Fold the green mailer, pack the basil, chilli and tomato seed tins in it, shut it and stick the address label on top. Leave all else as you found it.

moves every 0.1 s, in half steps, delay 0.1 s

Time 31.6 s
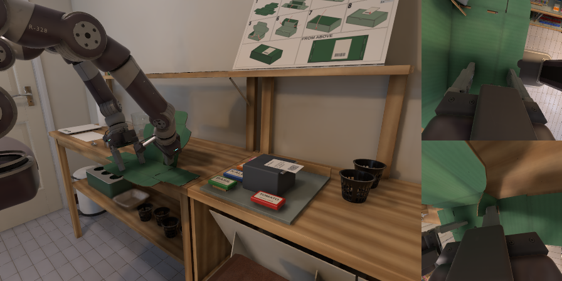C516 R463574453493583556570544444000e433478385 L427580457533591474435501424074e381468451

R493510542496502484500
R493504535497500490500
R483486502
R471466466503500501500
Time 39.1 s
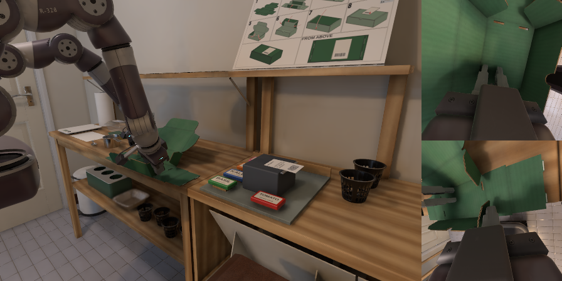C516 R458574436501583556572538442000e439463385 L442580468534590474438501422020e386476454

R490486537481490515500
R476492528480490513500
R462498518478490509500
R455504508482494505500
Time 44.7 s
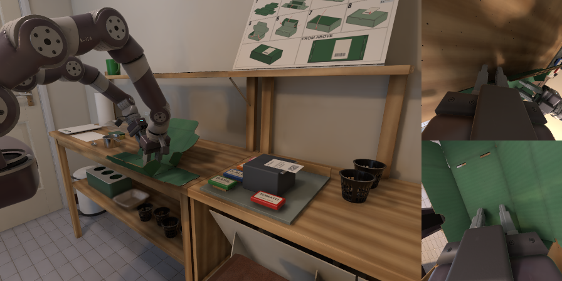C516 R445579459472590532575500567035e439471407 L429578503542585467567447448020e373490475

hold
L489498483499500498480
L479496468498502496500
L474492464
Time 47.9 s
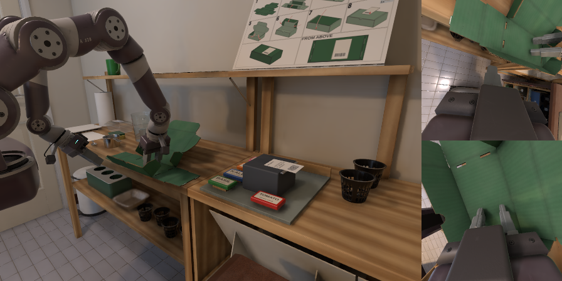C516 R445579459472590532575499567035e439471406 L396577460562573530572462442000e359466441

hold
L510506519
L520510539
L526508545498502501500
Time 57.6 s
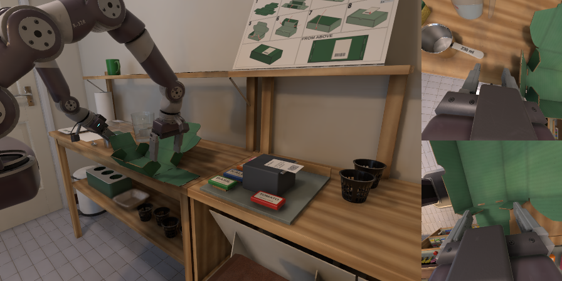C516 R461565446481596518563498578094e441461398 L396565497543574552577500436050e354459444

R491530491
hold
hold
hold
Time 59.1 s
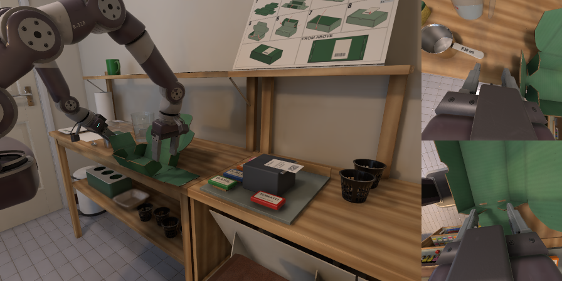C516 R460566445479596515563502578052e442463399 L396565497543574552577500436050e354460444

R488538504490500507500
R494522501
hold
hold
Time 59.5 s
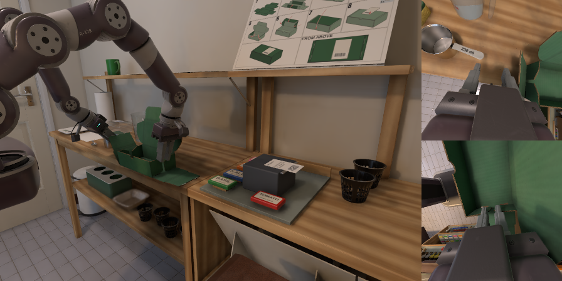C516 R459569446475596510563508577017e443466401 L396565497543574552577500436050e354459444

hold
hold
L518490486
L535478473
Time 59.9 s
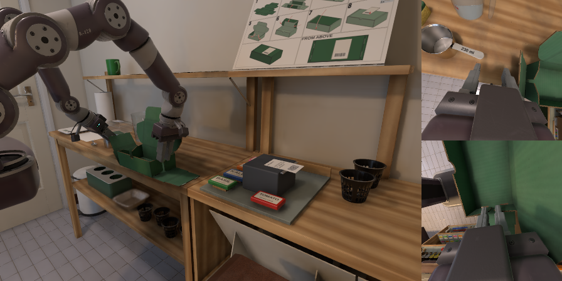C516 R459569446475596511563508577018e443466401 L396565497543574552577500436050e354459444

L544472468
L544472468
L543474466498500501500
L546476463
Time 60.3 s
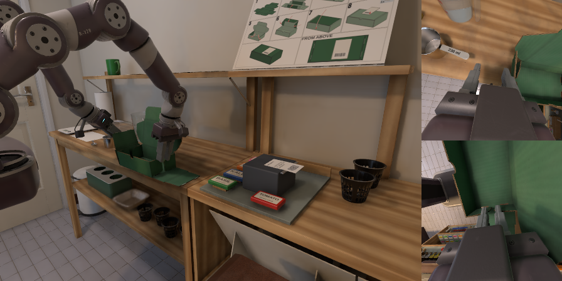C516 R459569446475596511563508577018e443466401 L406559490543574552577500437050e357456438

L549486463495500503500
L547500464491500505500
L545516465490502507500
L542532469487502509500
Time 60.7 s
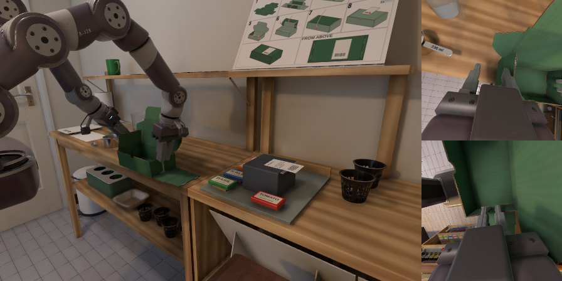C516 R459569446475596511563508577018e443466401 L414557483540577550578500437049e362453434

L534546475487500509500
L527552486
L520552508508500494500
L515548524521502484500
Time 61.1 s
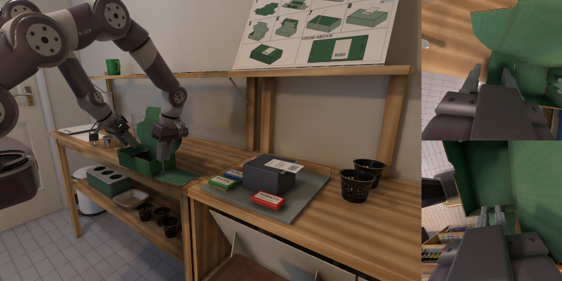C516 R459569446475596511563508577018e443466401 L422567478536582545578500437050e372457435

L516534530531502486500
L517518527535502493500
L511508517523500497500
L503502505508500498500
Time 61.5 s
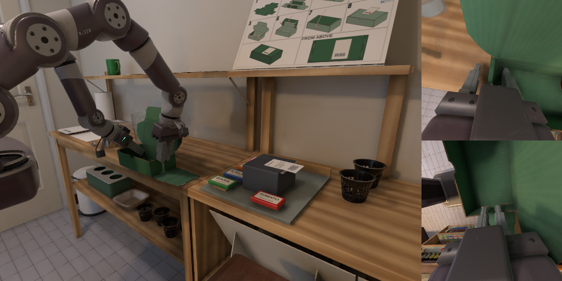C516 R459569446475596511563508577018e443466401 L425573483542568560577508437050e377469436

hold
hold
R500518500509502491500
R502516504518502484500
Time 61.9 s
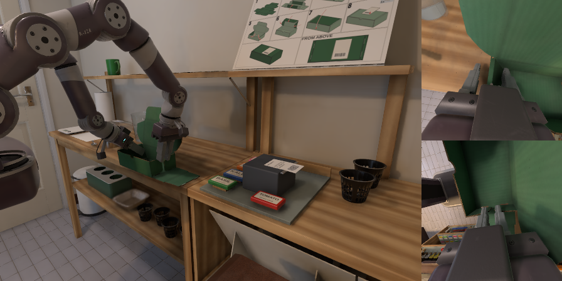C516 R459569446475596512563507577017e443466401 L425574484543567561577508437050e378471436

hold
R500516500503500496500
hold
hold
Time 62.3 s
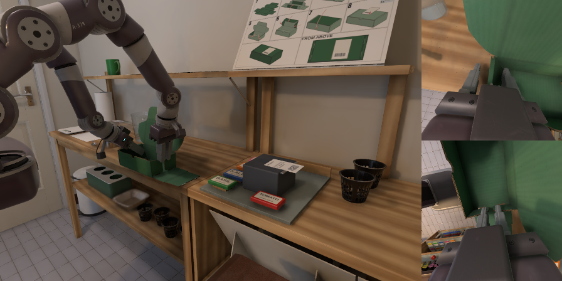C516 R459569447482596520564496577018e441463399 L425573484543567561577508437050e378471436

L502500508500500500462
L502500512500502500500
L501500511
L498502505501500502500
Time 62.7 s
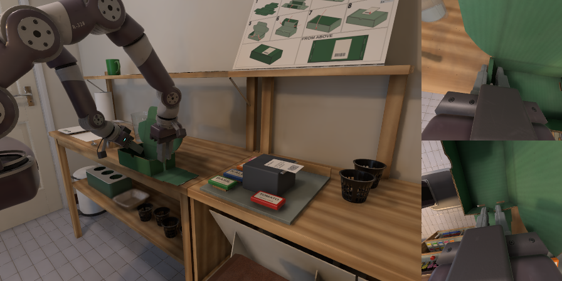C516 R460569447483596521564495577018e441463399 L426573485545566560576506436019e378471437

hold
hold
L499504503503496505494
hold
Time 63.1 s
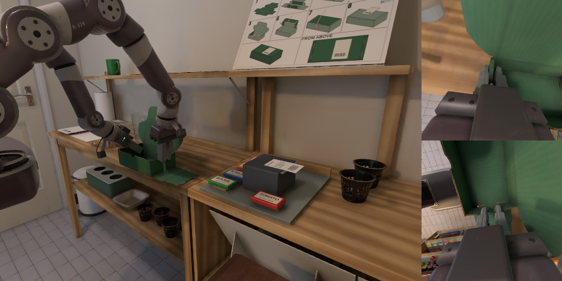C516 R460569447483596521564495577018e441463399 L426573485546566559576506435016e377471438

hold
hold
hold
L497500504
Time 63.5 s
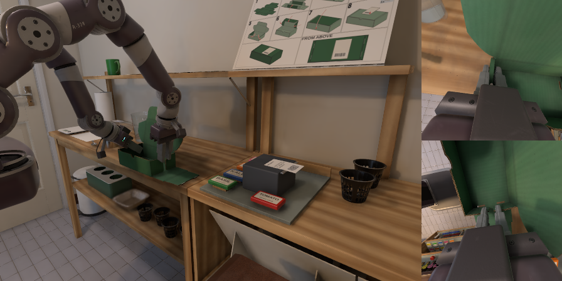C516 R460569447483596521564495577018e441463399 L425573485546566560576506435015e377471438

L496498505
L497498504
L499498503
hold
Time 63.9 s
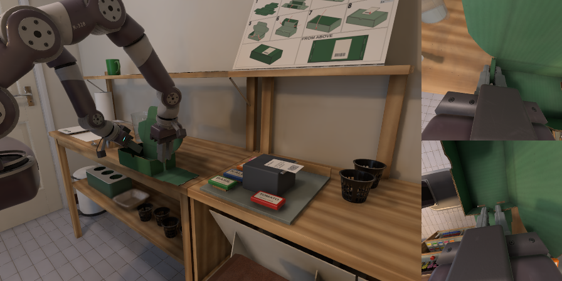C516 R460569447483596521564495577018e441463399 L425573486544566560576508436013e377470437

hold
L499508503
L500514504
L499514503
L499518503
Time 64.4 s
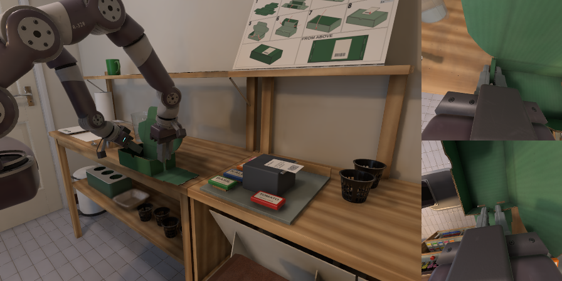C516 R460569447483596521564495577018e441463399 L425573486544566560576508436014e377471438

L499526503
L499532503
L499538503
L498536501
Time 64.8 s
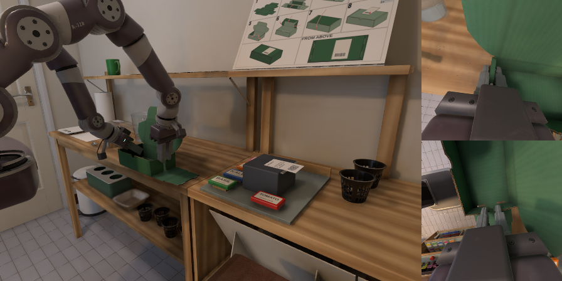C516 R460569447483596521564495577018e441463399 L425574486544566561577507436015e378472438

L498530501
hold
hold
hold
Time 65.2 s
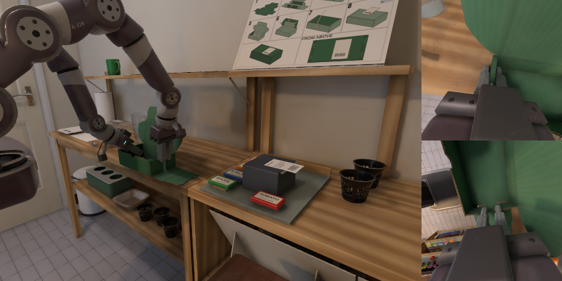C516 R460569447483596521564495577018e441463399 L425577486544567560577507436015e378473439

R492514502
R487512505
R483512507
R485506506498502501500
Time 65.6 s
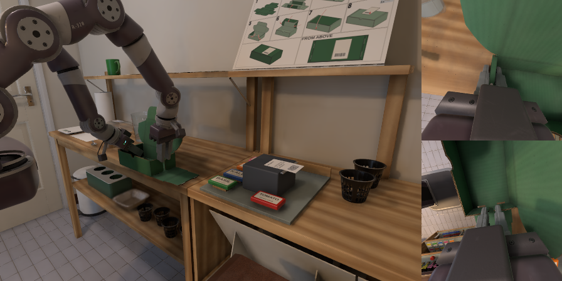C516 R459569447483596521564495577017e441463399 L425577486544567560576507436015e378473439

R490482494500510504500
R496456479504524507500
R502454461513548511500
R504472444519572515500
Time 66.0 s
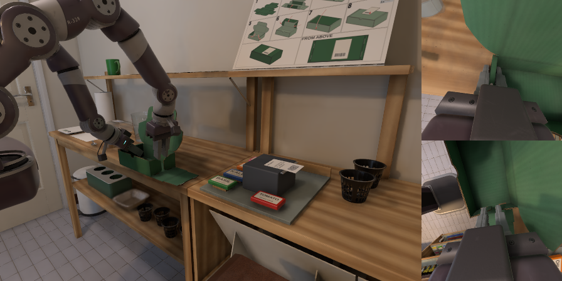C516 R457564446483596524571495571019e439458396 L425577486544568559576507435015e378473439

R510488436523582517500
R513496434524582515500
R516510440524576508500
R517524446526572502500
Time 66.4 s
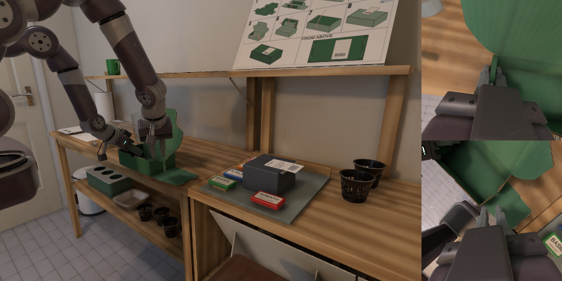C516 R459560433493588548598497519019e436451381 L425577486544568559576507435015e378473439

R521536446526572498500
R522546443527574495500
R522548443525570492500e476556481
R523542449522562491500e511544512
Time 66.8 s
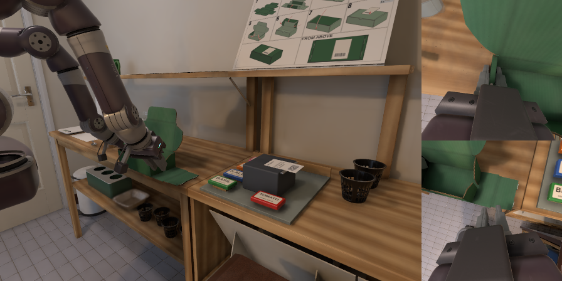C516 R463567420524576561593498464019e427460369 L425577486544568559576507435015e378473439

R521530462514546493500e516532521
R510514484e506516512
R502502499e501504506
Re500500504
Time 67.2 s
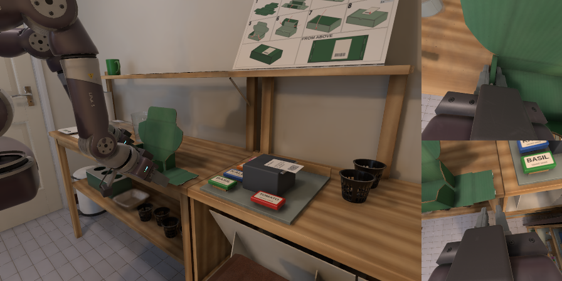C516 R466573411547567557577500437019e429467371 L425577486544568559576507435015e378473439

R502500504500500500500
R504514507500500500531e512512514
R504540512e533534533
R509556518
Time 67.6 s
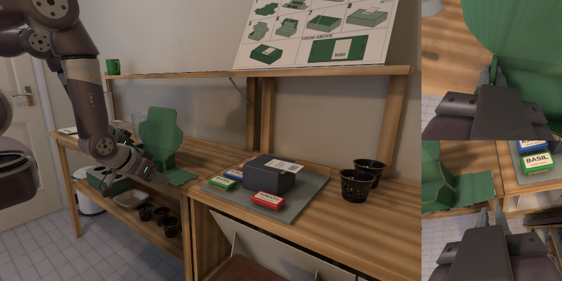C516 R466573411547567557577500436019e430468372 L425577486544568559576507435015e378473439

R517556525500502500500
R519548528
R524536533
R520508526
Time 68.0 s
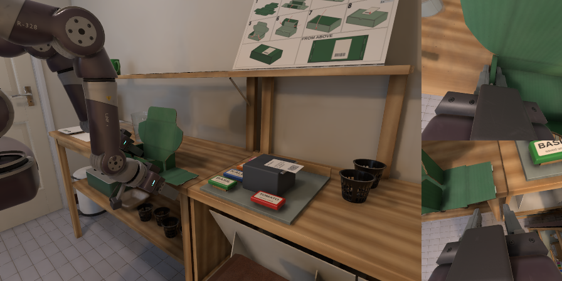C516 R470586416548567557577500436050e437479379 L425577486544568559576507435015e378473439

R513472511
R505444506
R503434510
R498430517
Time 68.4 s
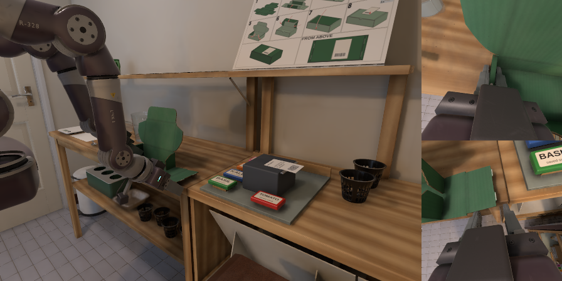C516 R472581419548567557577500436050e436475379 L425577486544568559576507436015e378473439

R486430525
R474436532
R466444538
R460458541
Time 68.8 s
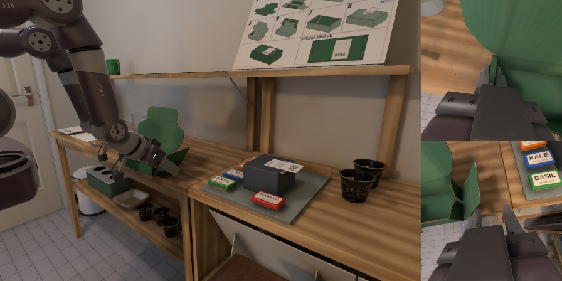C516 R469567423548567557577500436050e427462376 L425577486543568560577507437015e379473439

R459474542
R482490521
R526506484
R559520458
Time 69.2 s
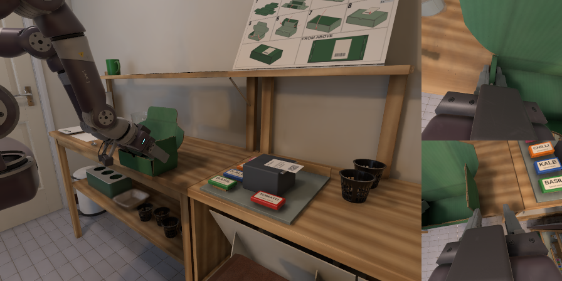C516 R461560430548567557576500435050e420458376 L425577486543568560577507437015e379473439

R571532445497500504500
R571534445494500505500
R573526453492500506500
R557518466493500504500
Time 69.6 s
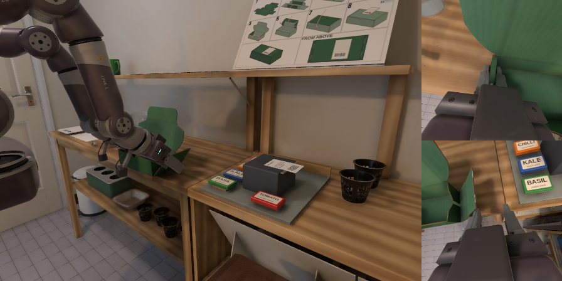C516 R473565420546568556577500436050e431461373 L425577486543568560577507437015e378473439

R527510483496502502500
hold
hold
hold
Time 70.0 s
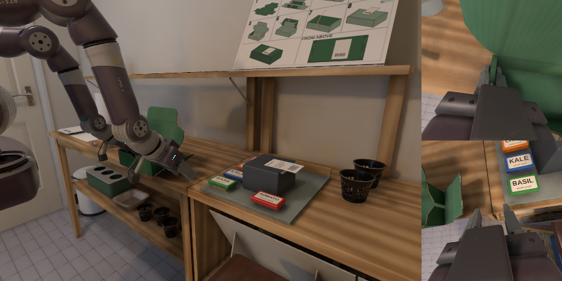C516 R483569414545572554577500436050e436463371 L425577486543568560577507437015e378473439

hold
hold
R503500505
hold
hold
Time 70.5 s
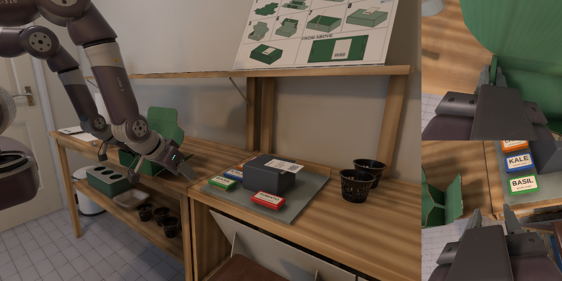C516 R483568414545572554577500436050e436463371 L425577486543568560577507437015e378473439

hold
R517504520498498501500
R534504539496496502500
R532504549495496503500
